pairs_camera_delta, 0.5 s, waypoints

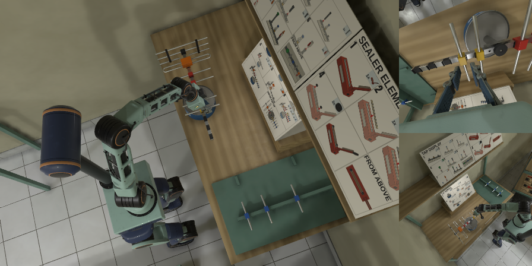R 32 -121 1719, 37 20 90, -29 -90 32, 30. Base. Camera 1782, -11 -31 -94

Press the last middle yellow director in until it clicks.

position x=-24 y=+7 z=-1 rotation rx=-0.6 ry=+0.6 rz=+0.1 | base forward=+0 left=+0 turn_left=+0.0
